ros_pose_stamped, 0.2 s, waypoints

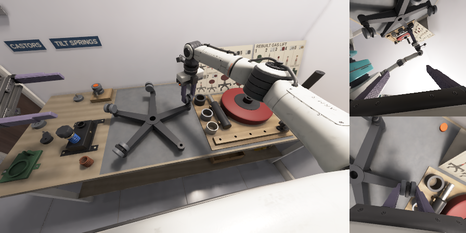R 633 -196 108, 0 0 -100, 30 -95 0, 46. L 494 285 331, 0 -100 0, 95 0 31, 128. Base. Head -12 50. Camera 146 -16 559, 63 -13 -77, -21 -98 0
right_pose: {position: {x: 0.6331, y: -0.1961, z: 0.1083}, orientation: {x: -0.988, y: -0.153, z: 0.001, w: 0.000}}
right_gripper: {position: 0.0459}
left_pose: {position: {x: 0.4944, y: 0.2846, z: 0.3311}, orientation: {x: 0.573, y: 0.414, z: -0.416, w: 0.572}}
left_gripper: {position: 0.1280}
base: {forward: 0.0000, left: 0.0000, turn_left: 0.000}
head: {pan: -0.210, tilt: 0.873}

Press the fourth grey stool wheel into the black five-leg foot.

right_pose: {position: {x: 0.6344, y: -0.1921, z: 0.1083}, orientation: {x: -0.987, y: -0.161, z: -0.004, w: -0.001}}
right_gripper: {position: 0.0699}
left_pose: {position: {x: 0.4941, y: 0.2847, z: 0.3311}, orientation: {x: 0.573, y: 0.414, z: -0.416, w: 0.572}}
head: {pan: -0.207, tilt: 0.872}
